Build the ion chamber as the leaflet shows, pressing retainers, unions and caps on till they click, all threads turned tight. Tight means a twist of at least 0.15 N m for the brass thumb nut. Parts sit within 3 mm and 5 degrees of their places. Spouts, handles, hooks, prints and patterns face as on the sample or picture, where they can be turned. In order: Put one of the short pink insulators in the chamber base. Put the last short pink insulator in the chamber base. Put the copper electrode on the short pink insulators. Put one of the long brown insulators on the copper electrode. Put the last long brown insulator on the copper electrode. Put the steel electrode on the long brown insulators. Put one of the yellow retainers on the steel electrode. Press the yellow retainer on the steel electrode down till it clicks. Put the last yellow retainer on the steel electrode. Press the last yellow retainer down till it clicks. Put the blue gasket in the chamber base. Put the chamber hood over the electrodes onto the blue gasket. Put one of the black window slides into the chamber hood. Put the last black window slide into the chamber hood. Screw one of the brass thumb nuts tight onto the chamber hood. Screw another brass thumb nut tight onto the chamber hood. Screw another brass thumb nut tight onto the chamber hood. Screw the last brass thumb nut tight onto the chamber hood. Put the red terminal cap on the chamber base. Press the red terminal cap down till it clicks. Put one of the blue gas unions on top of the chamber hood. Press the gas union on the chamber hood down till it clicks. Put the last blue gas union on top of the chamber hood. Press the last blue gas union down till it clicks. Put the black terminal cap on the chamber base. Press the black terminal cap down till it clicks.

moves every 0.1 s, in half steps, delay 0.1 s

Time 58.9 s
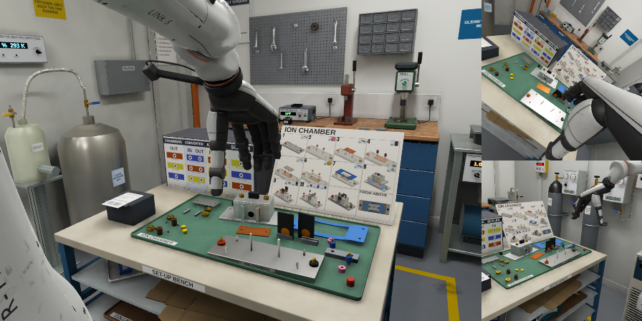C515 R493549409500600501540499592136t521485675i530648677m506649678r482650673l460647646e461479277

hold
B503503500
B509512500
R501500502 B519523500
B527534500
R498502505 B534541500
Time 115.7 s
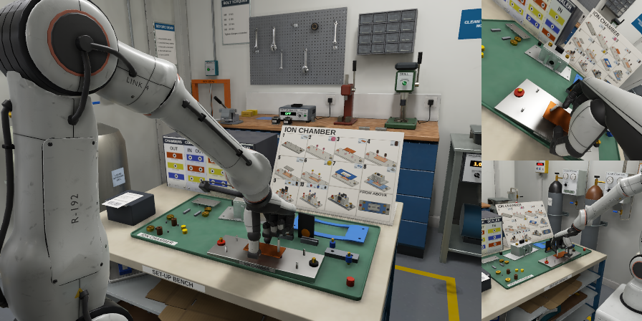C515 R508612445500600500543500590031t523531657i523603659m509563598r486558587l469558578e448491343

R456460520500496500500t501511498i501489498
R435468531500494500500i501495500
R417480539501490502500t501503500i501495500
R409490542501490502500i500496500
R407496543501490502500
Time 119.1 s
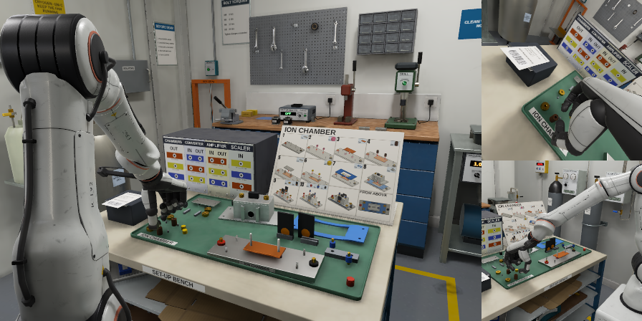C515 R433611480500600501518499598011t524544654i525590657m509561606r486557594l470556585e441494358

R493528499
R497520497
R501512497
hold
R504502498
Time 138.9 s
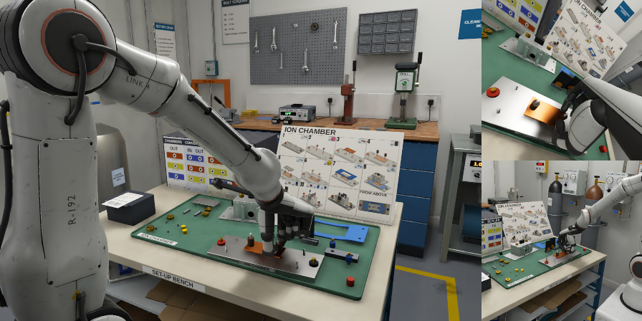C515 R518611440501600501557499582009t524545654i525589657m509562599r486558585l469557577e448491342

R491454515t499486504i498513503r500500503l501499506
R482446529498500501500m500500503l501498504
R468450554498498501500t499496502r500500503l501500502
R455464575r500500503l500500501
R449480586500496500500r500500503
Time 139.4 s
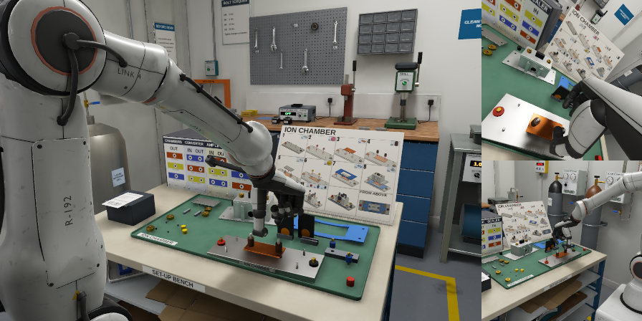C515 R513599449501600501557499582031t523530658i523603660m509561605r486557590l470555584e446491341

R446488589r500500503
R445496588501496502500
R446498589503496501500
R446500589503496501500
R445500588503496501500
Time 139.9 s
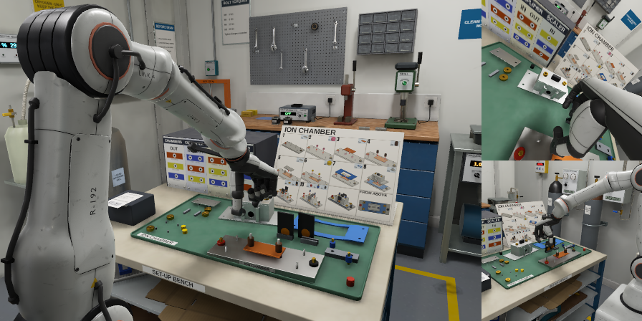C515 R499596474501600500554500584031t522530658i523603660m509561605r486557594l469555584e450493353

R447500587502496499500
R448500589502496499500
R446500589503496501500
R447500587503496501500
R446498589503496501500
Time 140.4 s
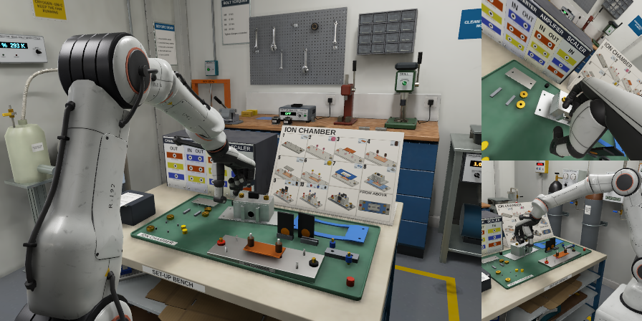C515 R484597498501600500552500586031t522530658i523603660m509561605r486557594l469555584e451499370

R449500586503496501500
R449500586503496501500
R447504587503496501500
R448510589503496501500
R452518583502496499500
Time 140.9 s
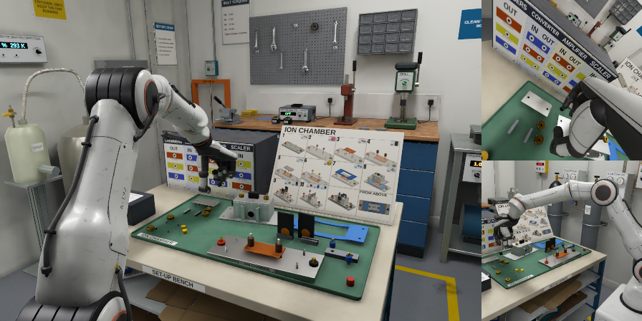C515 R469598523500600499549501587031t522530658i523603660m509561605r486557594l469555584e448510389

R461528568
R473534546504498500500
R486532523
R497524508
R502514499
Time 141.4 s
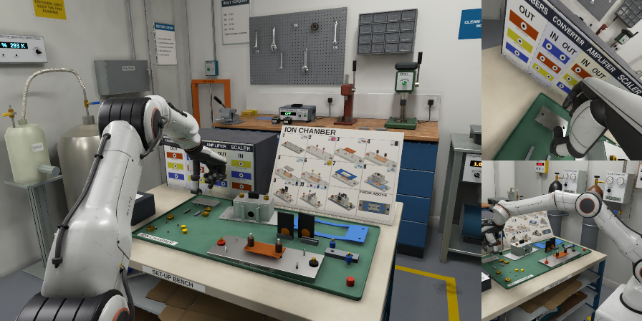C515 R461606537500600500547500588031t522530658i523603660m509561605r486557594l469555584e446523403

R503508497
hold
hold
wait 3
R503496497
hold
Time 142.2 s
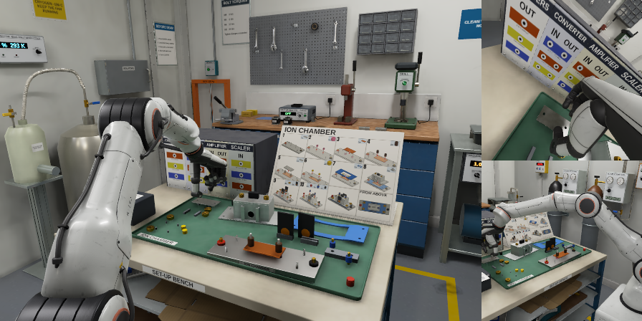C515 R461608537500600501547499588031t522530658i523603660m509561605r486557594l469555584e446523404

hold
hold
R501508497
R503520497
R503532497
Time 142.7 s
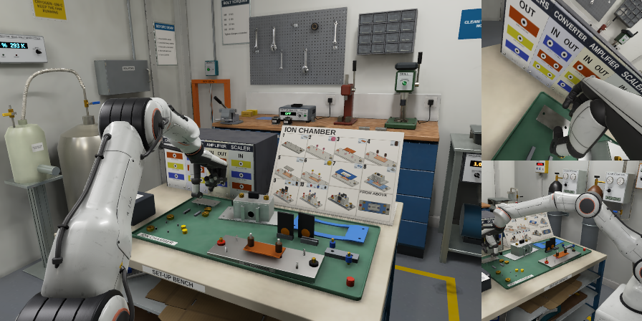C515 R461609537500600501547499588031t522530658i523603660m509561605r486557594l469555584e446523404

R501538497
R501534497
R501524497
R501510497
R501506497t500500499
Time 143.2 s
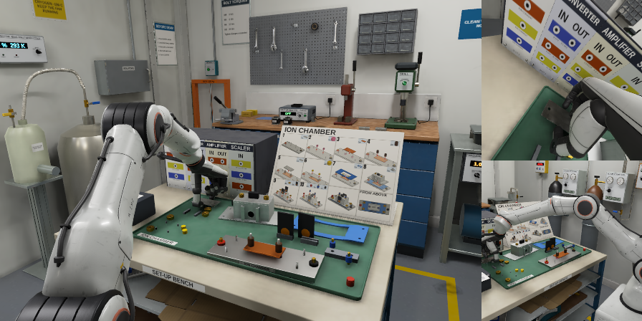C515 R462617537500600501547499588031t522530658i523603660m509561605r486557594l469555584e446525405

R501502497t500503499i500497500m500500499r500500499l501500499
R501504497t501506498i501495499m500500496r500500496l501501496
Rt501506498i501494498m500499495l501501496
R500506496m500500495r500500496l501501496
Rm500500495r500500496l501501497
